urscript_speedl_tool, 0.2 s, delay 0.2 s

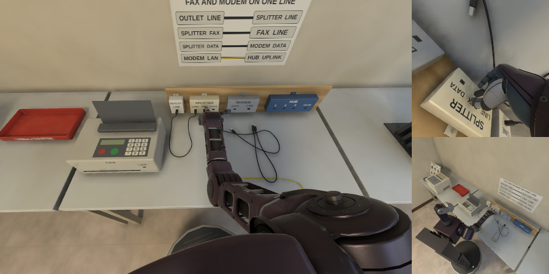R 0 592 563, -19 14 97, 0 99 -14, 15, tips 13 20 104, 12 60 105, 5 35 61, -8 34 54, -18 33 50. Base. Head -19 55. Camera 655, 0 82 57, 100 0 0

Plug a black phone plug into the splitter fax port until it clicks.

speedl(in_tool([0.033, 0.011, -0.081, 0.00, 0.00, 0.00]), a=5)
rq_move(207)
set_thumb([0.000, 0.000, 0.000])
set_index([0.000, 0.000, 0.000])
set_middle([0.000, 0.000, 0.000])
set_ring([0.000, 0.000, 0.000])
set_little([0.000, 0.000, 0.000])
set_base([0.000, 0.000, 0.00])
set_head([0.00, 0.00])
